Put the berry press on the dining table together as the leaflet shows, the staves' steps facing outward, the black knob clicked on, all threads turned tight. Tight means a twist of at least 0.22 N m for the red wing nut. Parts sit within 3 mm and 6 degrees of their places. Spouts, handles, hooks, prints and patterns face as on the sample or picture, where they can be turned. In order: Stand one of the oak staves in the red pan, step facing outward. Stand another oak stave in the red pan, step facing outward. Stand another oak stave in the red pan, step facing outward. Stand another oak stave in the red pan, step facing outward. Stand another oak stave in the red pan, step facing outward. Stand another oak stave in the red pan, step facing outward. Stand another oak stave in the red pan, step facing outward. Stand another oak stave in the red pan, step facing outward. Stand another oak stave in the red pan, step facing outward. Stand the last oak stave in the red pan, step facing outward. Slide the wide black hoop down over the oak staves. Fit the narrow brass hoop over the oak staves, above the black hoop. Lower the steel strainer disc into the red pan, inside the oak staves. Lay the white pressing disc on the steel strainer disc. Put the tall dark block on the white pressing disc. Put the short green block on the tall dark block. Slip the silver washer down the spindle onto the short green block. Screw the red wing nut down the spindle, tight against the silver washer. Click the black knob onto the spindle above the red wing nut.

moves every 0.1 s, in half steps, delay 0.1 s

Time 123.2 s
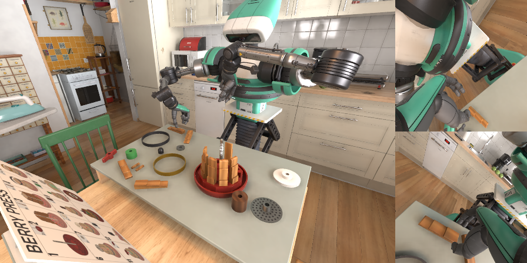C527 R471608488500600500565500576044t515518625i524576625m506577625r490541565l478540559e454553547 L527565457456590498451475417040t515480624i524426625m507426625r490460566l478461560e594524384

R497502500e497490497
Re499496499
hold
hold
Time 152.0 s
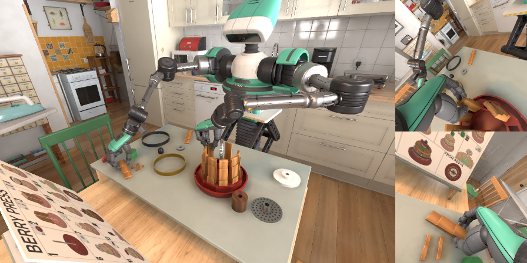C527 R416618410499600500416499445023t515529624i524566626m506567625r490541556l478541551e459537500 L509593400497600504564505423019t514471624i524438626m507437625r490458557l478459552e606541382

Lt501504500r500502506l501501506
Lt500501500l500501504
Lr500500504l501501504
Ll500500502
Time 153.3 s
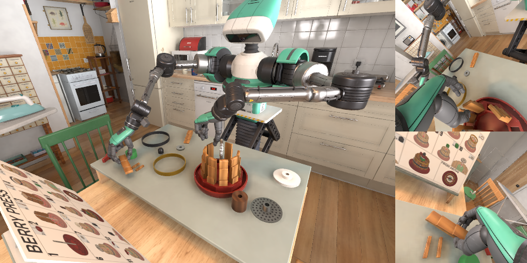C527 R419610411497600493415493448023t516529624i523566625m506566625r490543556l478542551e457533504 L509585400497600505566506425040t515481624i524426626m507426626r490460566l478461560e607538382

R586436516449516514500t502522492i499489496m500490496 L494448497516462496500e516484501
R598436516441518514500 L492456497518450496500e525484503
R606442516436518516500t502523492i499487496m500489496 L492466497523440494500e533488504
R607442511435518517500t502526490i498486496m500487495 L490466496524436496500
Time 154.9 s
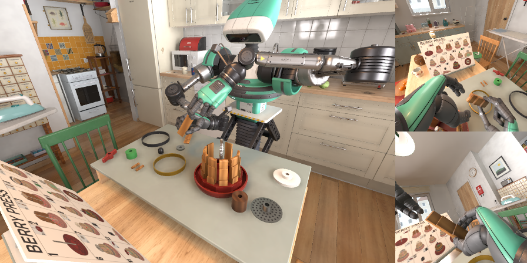C527 R483581415450516415424444534023t515529624i524566625m506566625r490543556l478542551e467572502 L498559400465585540564491576040t515481624i524426626m507426626r490460566l479461560e616522385

R500500500t502521493i498489497m499490496 L484504504510472499500
L490506504504484499500
L496506504
Rt502522493m500489496 L497502503501498499500
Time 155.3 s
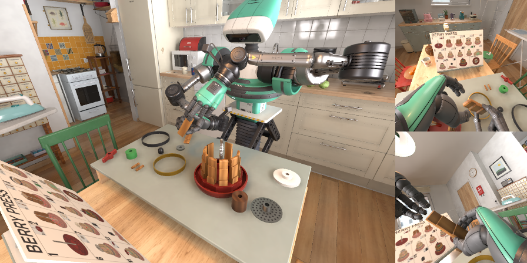C527 R483582415450515415425444534023t515529624i523566625m506566625r490543556l478542551e467572503 L495560401458583538549485586040t515481624i524426626m507426626r490460566l479461560e611520385

Rt502523492i499488496
hold
hold
L496508501503500500500t500495500i500505500m500506500
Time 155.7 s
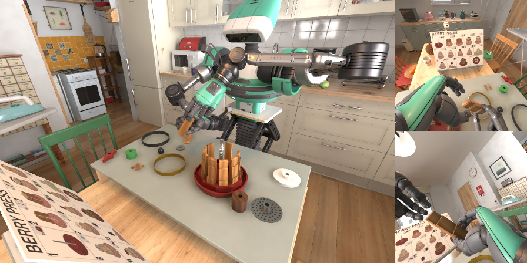C527 R483582415450515415425444534023t515529624i523566625m506566625r490543556l478542551e467572503 L495560401459583539549484586040t515481624i524426626m507426626r490460566l479461560e610520385

L490516504504500499500
Rt502524491i499488496m499488495 L486524508504498499500i500505500m500506500
L484526513503498497500t500496500i500506500m500506500
L487522510i500506500m500506500
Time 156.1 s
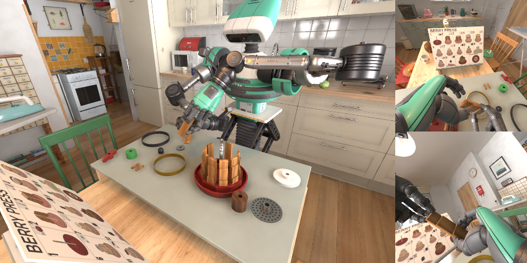C527 R483582415450515415425444534022t515529624i524566625m506566625r490543556l478542551e467572503 L493564402459582540548482586030t515476624i524431626m507432626r490460566l479461560e608521384

Rt502525491i498487496 L492514508t500497500i500506500m500506500
Rt503526491 Lt500496500i500506500m500506500
L500504503t500496500i500506500m500506500
Rt503525491 Lt500496500i500506500m500506500
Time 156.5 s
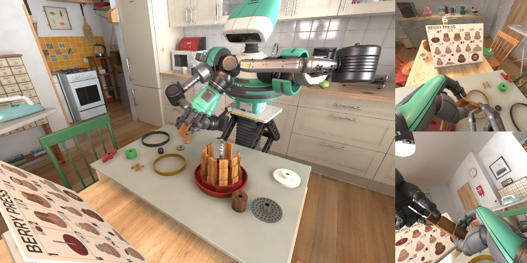C527 R483582415450515415425444534022t515529624i523566625m506566625r490543556l478542551e467572503 L491566403460582541548481586018t515472624i524439626m507440626r490460566l479461560e605521384

L500500500t500496500i500506499m500506499
Rt502524492i499488497 Lt500496500i500506499m500506499
Lt500496500i500506500m500505500
Lm499500500
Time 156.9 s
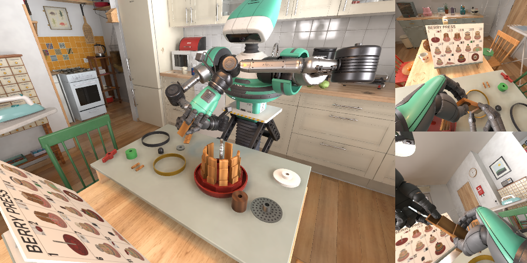C527 R483582415450515415425444534022t515529624i524566625m506566625r490543556l478542551e467572503 L491566403460582541548481586007t515468624i524446625m507446625r490460566l479461560e605521384

Rt502522493m500489496 Lt500495498i499501499m499502498
Rt502517495i499491498m500492497 Lt501486495i498504497m499506496r500500498l500500498
Rt500506498i499497499m500497499 Lt502479492i498508495m499510494r500500497l501500497
Rt500499500i500501500m499500500e504510504 Lt502478492i498510495m499511494
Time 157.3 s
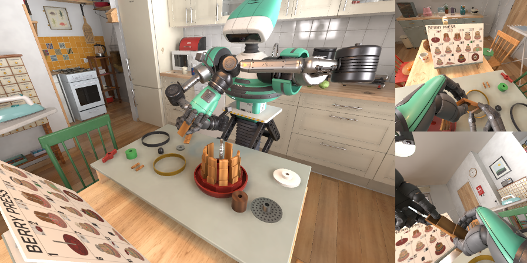C527 R483582415450515415425444534023t515528624i524566625m506566625r490543556l478542551e467572503 L491566403460582541548481586005t515466624i523447625m506447625r490460565l478461559e605521384

Ri500501500m500501500 Lm499511495r500500497l501499497
Rt500499500i500502500m500502500 Lr500500497
Rt500498500i500503500m500503500 Ll500500498
Rt500494500i500506500m500506500r500499501l500499501 Lr500500497l500500498
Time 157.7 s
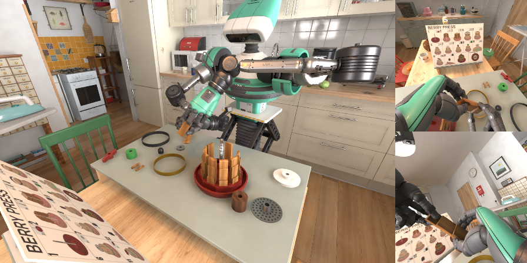C527 R483582415450515415425444534027t515526624i524568625m506569625r490543556l478542551e467573504 L491566403460582541548481586004t515466624i524447625m505447625r491460561l479460555e605521384

Rt500491500i500507500m500508500r500499502l500500503
Rm500506500r500498506l500499504 Lr500499497l500499498
Ri500503500r500499504l501498506
Rr501497504
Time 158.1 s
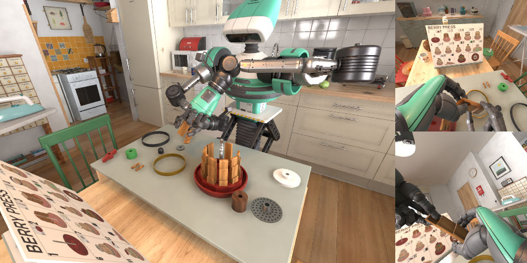C527 R483582415450515415425444534043t515518624i524575625m506576625r490541560l478541554e467573504 L491566403460582541548481586004t515466624i524447624m505447625r491459558l479459553e605521384

Rr501498503l501499502 Lr499499498l500499498
Rr500499503l500500502
Rl500500502e503508503
Lr500498499
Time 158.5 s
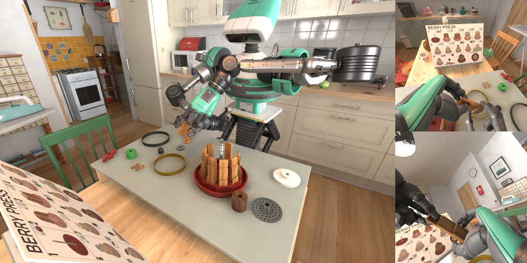C527 R483582415450515415425444534044t515517624i524576625m506577625r490539564l478540558e467573504 L491566403460582541548481586004t515466624i524447624m505447625r490459556l478458551e605521384

R503498506r500501501e504514510
R506496511r500501501e506516514
R511494520r500501501e506522523
R516488527504498501500r500500501l501499500e503522528 L503498500
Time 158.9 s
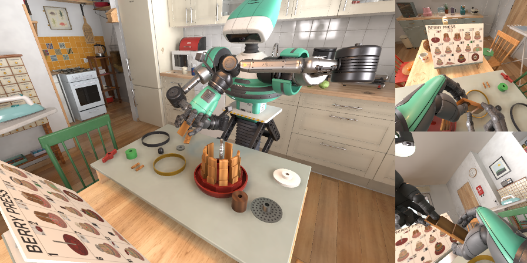C527 R484581416450515415425444534044t515517624i524576625m506577625r490540565l478540559e468576506 L491566403460582541548481586004t515466624i524447624m505447625r490457556l478458551e605521384

R514480528516494501500r500500501e494514534 L511494497499504499500
R511470525527490501500e487504541 L525488494496508499500
R507458518542484503500e484500550 L549480493490514496500
R503452511554480503500e480490545 L575470490484520493500
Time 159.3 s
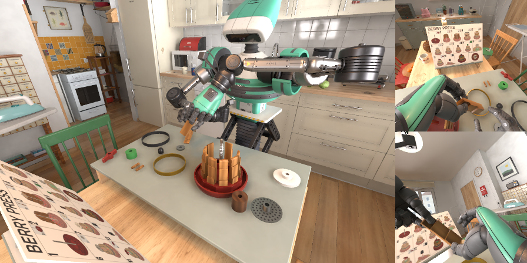C527 R487577422454527415423440522044t515517624i524576625m506577625r490540566l479539559e467579513 L495565402462583540551482584004t515466624i524447624m505447625r490457556l478458551e608521384

R500454508561476504500 L598464487479526490500
R499460510564474504500 L612460484476530490500
R499472513566474504500 L619462483476534487500
R499486518566476504500 L617468484475536486500
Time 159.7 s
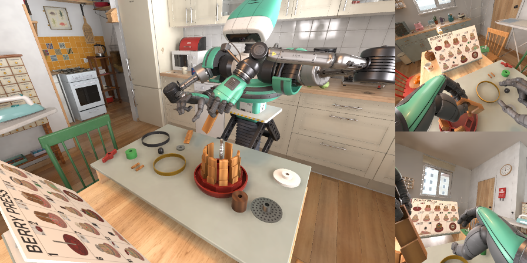C527 R487570424467562429424438481044t515517624i524576625m506577625r490540566l479539559e462574520 L515558399474591533565491576004t515466624i524447624m505447625r490457556l478458551e625523387

R499500524566474504500e473446507 L603486487475536486500
R497510528566474504500e475440506 L585510491475534486500
R496518533566474504500e482450504 L559544494475534486500
R497524534566476504500e489462497 L537574497473534487500
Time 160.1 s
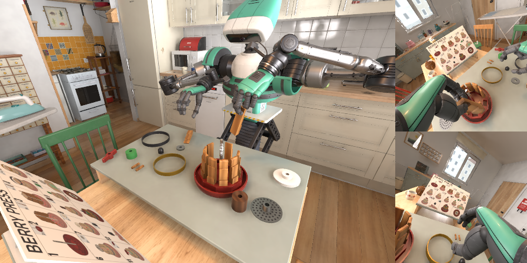C527 R487571430475588459433454442044t515517624i524576625m506577625r490540566l479539559e456563521 L536557397489597520581497559004t515466624i524447624m505447625r490457556l478458551e642530394

R499530535566474504500e493470493 L513598499476534487500
R500532534565472503500 L496606499477530489500
R499532535561470501500 L484594499483524492500
R499532535555468501500 L479570496487516496500
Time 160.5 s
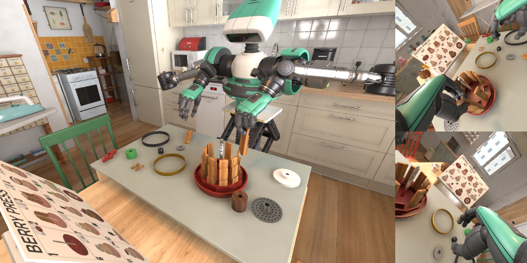C527 R487578439477597499447486416044t515517624i524576625m506577625r490540566l479539559e454556521 L538577396501600504592498540004t515466624i524447624m505447625r490457556l478458551e646535396

R499532538547462501500 L480540494492508497500
R499534541538456499500 L484518496496504499500
R499532544528450494500 L489504497t501480492i497511495
R500532545518444490500
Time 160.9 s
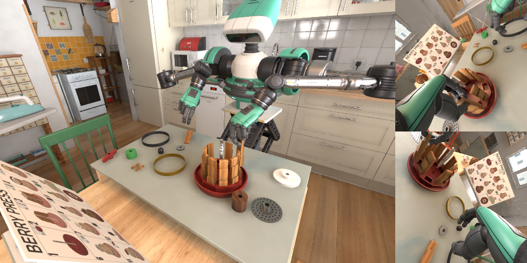C527 R486584448473594522473515405044t515517624i524576625m506577625r490540566l479539559e454555523 L535585394503600499594498534004t515466624i524447624m505447625r490457556l478458551e641535393

R500532545511440486500
R499530547507436484500
R497530545503434483500
R496530547501434482500
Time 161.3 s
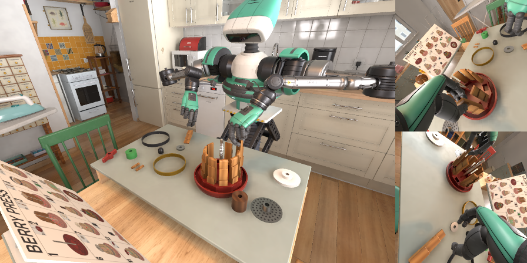C527 R486591457473595518518524404044t515517624i524576625m506577625r490540566l479539559e453555540 L534585394502600500594498534004t515466623i523447624m505447625r490457556l478458551e641534393

R496532547500432480500 L500500500
R496530547500432480500
R494532545500432480500
R496532544501432479500
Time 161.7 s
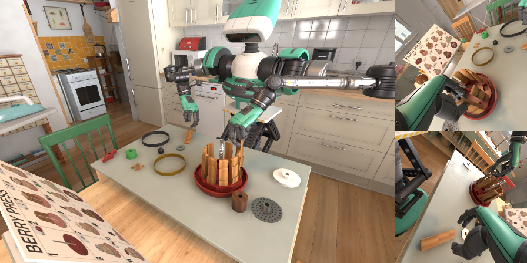C527 R486597466480598507563518424044t515517624i524576625m506577625r490540566l479539559e457552558 L534585394502600500594498534004t515466623i523447624m505447625r490457556l478458551e641535393

R494532542501432479500
R494532542501434482500
R496532538501442484500
R499530530501452487500
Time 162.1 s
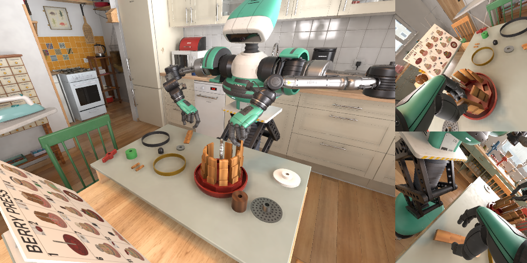C527 R486604475492600502592508462044t515517624i524576625m506577625r490540566l479539559e459553563 L534585394502600500594498534004t515466623i523447624m505447625r490457556l478458551e641534393

R499522518500468492500
R499514510500482494500
R500508506
R501504504501496499500
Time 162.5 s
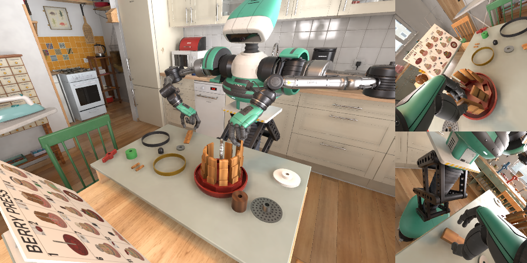C527 R486608478498600501598502481044t515517624i524576625m506577625r490540566l479539559e459555561 L534585394502600499594498534004t515466623i523447624m505447625r490457556l478458551e641534393

R500502503
hold
hold
hold
R499510499 L494502500497502500500t500480493m500511494
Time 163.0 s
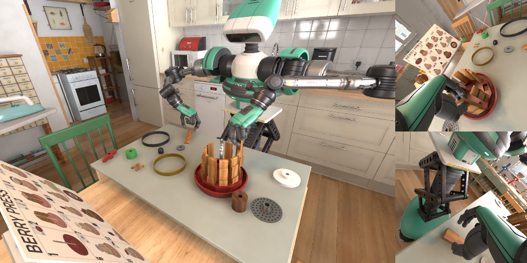C527 R486609479499600501598501483044t515517624i524576625m506577625r490540566l479539559e459555561 L534585394502600499594498534004t515466623i523447624m505447625r490457556l478458551e641534393

R496524496 L489504500
R494536497500498500500 L484504499494504500500
R494540497 L486504497
R497534500 L492506497497502500500
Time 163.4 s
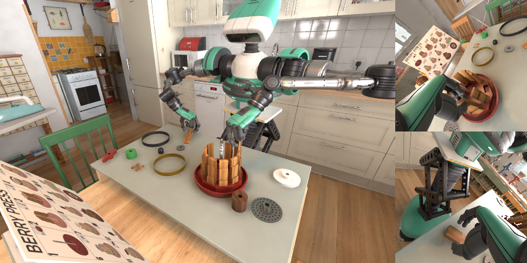C527 R485614478499600501599501483044t515517624i524576625m506577625r490540566l479539559e459557560 L532586394502600497595499532004t514466624i523447624m504448625r490457556l478458551e639534392

R500522500 L497506500
L500506500
R500502500 L500506500
R500500500 L501506499
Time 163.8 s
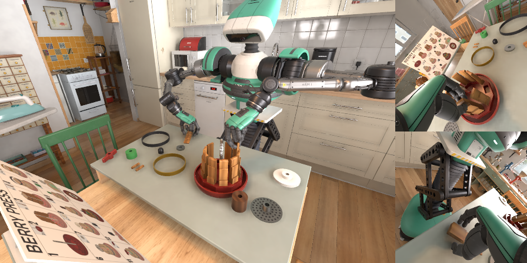C527 R484618478499600501599502483044t515517624i524576625m506577625r490540566l479539559e459559560 L531587394502600496595499532004t514466624i523447624m504448625r490457556l478458551e637534391

L500506500
L500504500
L500504500
hold
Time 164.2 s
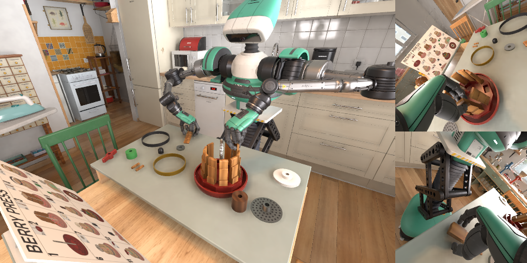C527 R484619478499600501599502483044t515517624i524576625m506577625r490540566l479539559e459559560 L531589394502600496595499532004t514466624i523447624m504448625r490457556l478458551e637534391

hold
hold
Rt500505500i500494500m500495500 L500504500e499494499
Rt500511500i500488500m500489500 L500510500
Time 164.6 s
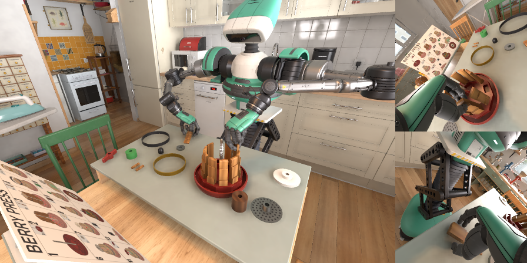C527 R484619478499600501599502483044t515517624i524576625m506577625r490540566l479539559e459559560 L531589393502600496595499532004t514466624i523447624m504448625r490457556l478458551e637534391

Rt500511500m500489500 L500514500
Rt501513498i499494499m500495499r500500499l500501499 L501520501
Rt500498500i500499500m500499500r500501500l500501500 L500518500
Rt501513496i499491497m500493497r500500499l500500499 L500514500
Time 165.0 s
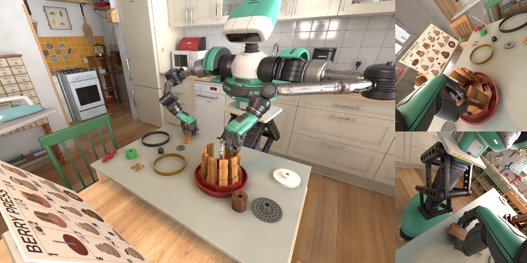C527 R484619478499600501599502483025t515527624i524567626m506567625r490540566l479539559e459559560 L531592394503600496595499532004t514466624i523447624m504447625r490457556l478458551e637534391

Rt503530489i498481494m500483494r500500497l500500498
Rt506546477i496474490m499477489r500500497
Rt506544478i496476491m499479490r500500497l501501497
Rt505541480i497477491m499480491r500500497
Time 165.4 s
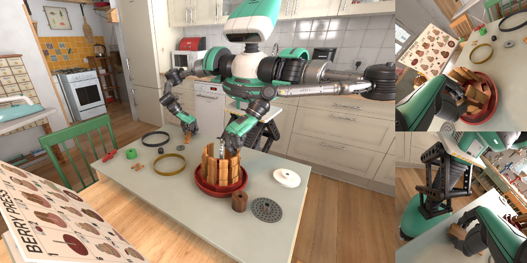C527 R484619478499600501599502483022t515528624i523564625m505564624r490540563l478539557e459559560 L531593394502600496595499532004t514466624i523448624m504448625r490457556l478458551e637534391

Rt504536484i499479492m501483493l501501498
Rt502529488i498483494m500486494r500500497l500500498
R500498500t501522493i497487496m500489496l500500498 Lt500485495i498508497m501509495
R500490500t501513497i498491498m499493498r500501497l500500498 Lt500495499i499503499m501503499
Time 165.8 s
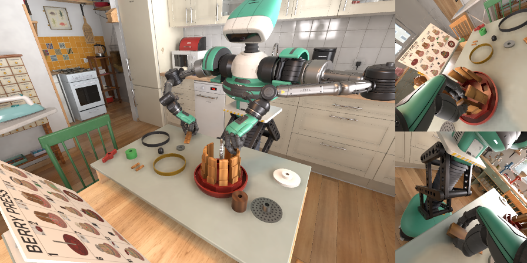C527 R484619478499600501599502483022t515528624i524564625m507565625r490540560l479540554e459559560 L531593394502600496595499532004t514466624i523447624m504448625r490457556l478458551e637534391

R501480499t501509498i499493499m500495499r500501497l500501498 Lt500501500i500499500m500499500
R501468493493496499500t501507499i500495499m500497499l500501498 Lt500501500
R504458484483492494500t501506499i500497499m500498499r499501499 L500500500t500501500i500498500m499498500
R507450470470484490500t501505499m499499499r499502500 L500492500t500502500i500497500m499497500
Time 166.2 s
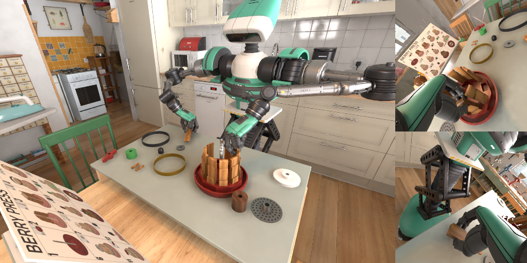C527 R485614477499600498599500485024t515525624i524564626m507565625r490541557l478541552e459558560 L531594393503600496595499532007t514468624i523446625m505446625r490457556l478458551e637535391

R513448459459478484500i499498499r500501501l500500501 L500482500t500505500i500492500m499492500r500501501l500501501
R514452449448474482500t501509498i499496499m500497499 L500464500t501510500i501486501m500486500r500501502
R516460442442472479500t501514496i499493498m500494498 L501450501500502500500t501513500i501483501m501483500r500502506l501502505
R514464438439468479500t502521494i499489497m500491497e499520482 L499438507501506501500t501508500m502485500r500501504l500501504
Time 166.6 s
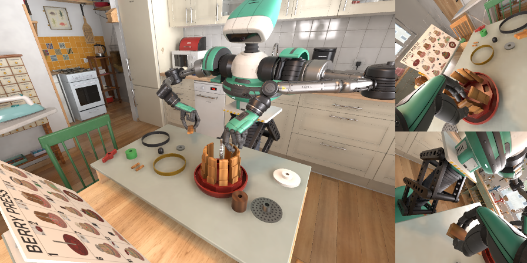C527 R488604467513594468599488503024t515526624i524565626m506566625r490542558l478541552e459557560 L532589393503600496595499532024t514475624i523435625m504438625r490458557l478459552e637534391

R513464436438468477500t502522493i498488496m499490496r499501499l500500499 L494432517503512503500m502486501r500503505l501502504
R511464438438468477500t502522493i498487496m499489496 L490440533506524506500m502494500r500502504l501502503
R514466438439470479500r500501498 L490452550510536510500m501500500l501501503
R514470441443474480500 L490464566514548514500
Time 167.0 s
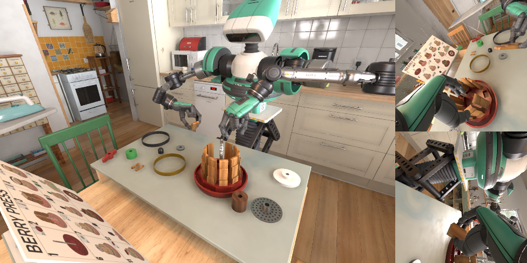C527 R491595453537569438592480533023t515527624i524564625m506565625r490543557l478541552e459563555 L530577398499600499598501520041t515481624i524426625m506423625r490461563l479462557e639532392

R513474448450476484500 L487472575517556517500r500499501
R508482463466482489500t502520494i498489497m500491497 L476476575518562518500r500499501l500499501
R506488477479490493500t502519495i498490497m500492497e503514480 L465476569518564518500r500499501e465486482
R503496489489496497500t502518495 L449476557520564520500r500500501
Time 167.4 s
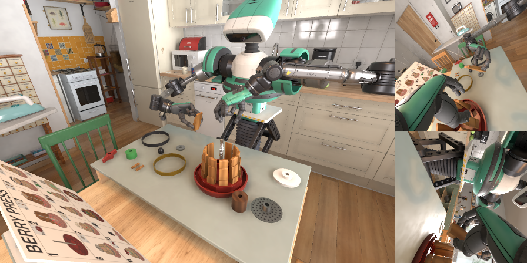C527 R495589443554544428584483552023t515527624i524564626m506565625r490543556l478541551e461572544 L526570414489599512597513481041t515481624i524426625m506425625r490460565l479461559e638532391

Rt501516495i499491497m500493497l501501499 L435476542521564518500l500500501
Rt501515496 L424480531520564517500r500500501
R499500499500500500500t501514497i499492498m500494498 L418482525518562518500
Rt502517496i499491498m500493498 L426488523517552517500
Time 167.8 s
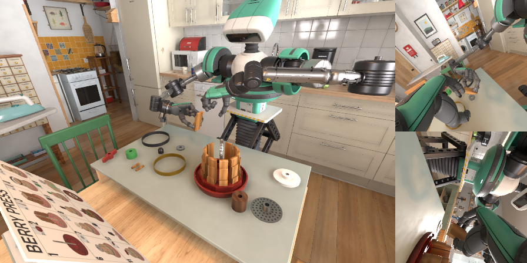C527 R495589442555541427583485554023t515526624i524564625m506565625r490543556l478542551e461573543 L512566422488594531577529443041t515481624i524426625m506425625r490460566l479461560e621530385

Rt502519494m500492497 L441496520514540514500
Rt502518495 L462502516508526508500
Rt501515496i498491497m499493497 L482504510503514506500
Rt501513497i498492498 L494504506e489514500
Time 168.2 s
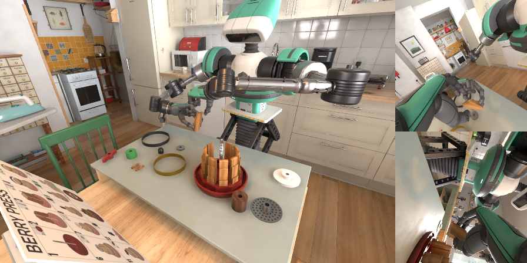C527 R495589442555541427583485554023t515527624i525564626m507565625r490543556l478542550e461573543 L501565427490590542557540428041t515481624i524426625m506425625r490460566l479461560e602534382

R501498501t501512497m500494498
Rt501512497i499493498m500495498 L500500500500500500500
L500500500
Rt501512497
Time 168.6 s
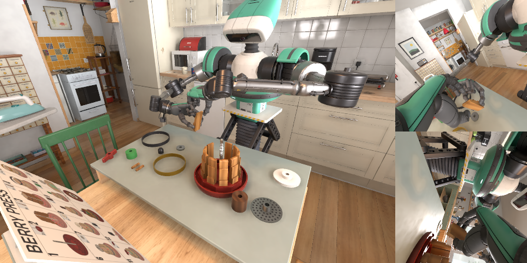C527 R495589442555541427583485554023t515526624i524564626m506565625r490543556l478542550e461573543 L501565427489590542556540428041t515481624i524426625m506425625r490460566l479461560e600536382

hold
Rt501513497 Lt500497500i500503500m500502500
Rt501514497m500494498 L499506504500500503500t500495500i500505500m500504500
L497516508501500504500i500505500m500504500
L496524513501500504500t500496500i500505500m500504500
Rt501513497 L496528516501500504500t500496500i500505500m500504500
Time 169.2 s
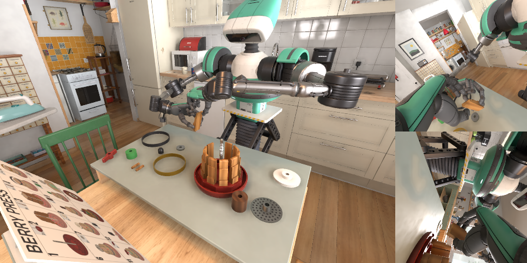C527 R495589442555541427583485554023t515526624i524564626m506565625r490543556l478542550e461573543 L501567428488590542556541428033t515477624i524430626m506428625r490460566l479461560e600537382

Rt501512497m500495498 L496524513i500505500m500504500
Rt501511497i499494498 L497518508t500496500i500506500m500504500
Rt501510497 L499508504t500496500i500506500m500504500
Rm499496499 Lt500496500i500506500m500504500
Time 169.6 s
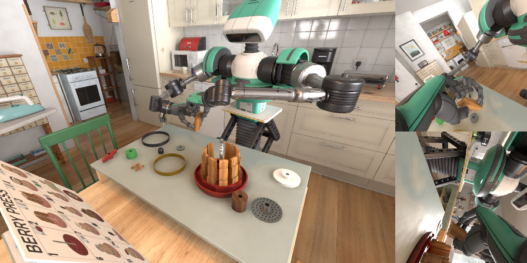C527 R495589442555541427583485554024t515526624i524564626m506565625r490543556l478542550e461573543 L500572430486589543555543428024t515473624i524436626m506433625r490460566l479461560e599540382

Rt501515496i499493498m499494498 Lt500496500i500506500m500504500
Rt502521494i499490497m499491497 Lt500496500i500506500m500504500
Rt502524493i498488497m500490496 Lt500496500i500506499m500504500
Lt500496500i500506499m500504500
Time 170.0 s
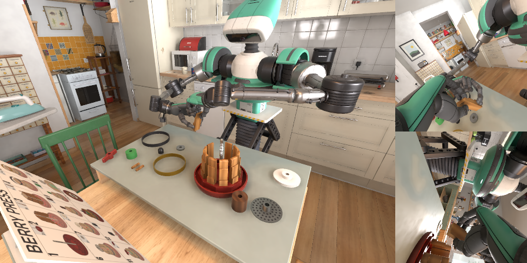C527 R495589442555541427583485554023t515526624i524564625m506565625r490543556l478542550e461573543 L500572430486589543555543428013t515469624i524444626m506438625r490460566l479461560e599540382

Rt502523493i498488496 Lt500501500i500501500m500504500
Rt502520494i499489496m500491496 Lt500501500m500505500
Rt501514497i499492498m500494498 Lm500505500
Rt500505499i499497500m500498499 Lm500505500
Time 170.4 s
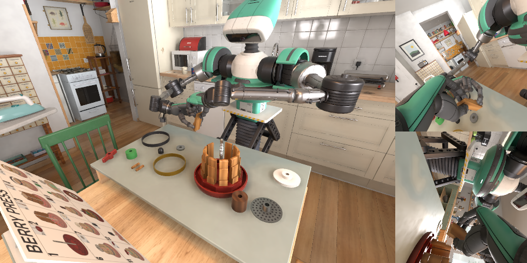C527 R495589442555541427583485554023t515527624i524564626m506565625r490543556l478542550e461573543 L500572430486589543555543428009t515468625i524446626m506443625r490460566l479461560e599540382

Rt500499500i499501500m500501500 Lm500505500
Ri500502500m500501500 Lt501490497i499506498m500502498r500500499l500500499
Rt500499500i500502500m500502500 Lt502481494i498509496m499505496r500500497l501500497
Rt500498500i500502500m500502500 Lt502475491i497511495m499508495
